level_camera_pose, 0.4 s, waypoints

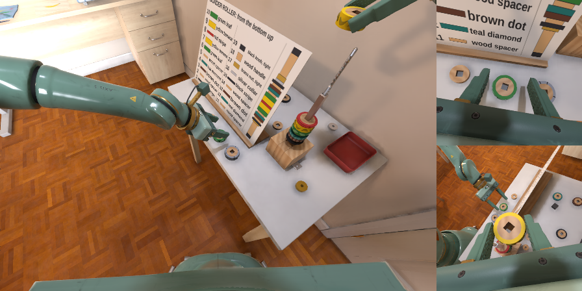R 228 117 329, -68 71 20, 27 -1 96, 49. L 4 423 335, 63 71 33, 46 0 -89, 62. Base. Camera 1183, 0 85 53, 100 0 0
R557529332432571520527499596049 L501606334563571533546500411062 B500500500

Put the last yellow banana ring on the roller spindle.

R557528319430571509513500599039
